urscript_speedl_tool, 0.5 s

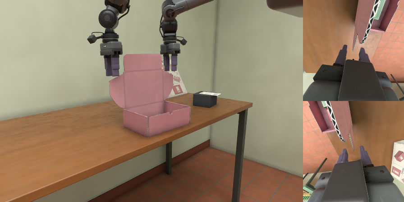R 96 84 1130, 4 100 -4, -65 5 76, 40. L -160 86 909, 3 100 -4, 64 -5 -77, 40. Base. Camera 326, 0 22 98, 100 0 0

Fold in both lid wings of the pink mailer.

speedl(in_tool([0.002, -0.002, 0.069, -0.01, 0.01, 0.00]), a=5) # right
rq_move(255) # right
speedl(in_tool([0.000, 0.002, 0.068, 0.00, 0.00, -0.01]), a=5) # left
rq_move(254) # left
set_base([0.000, 0.000, 0.000])
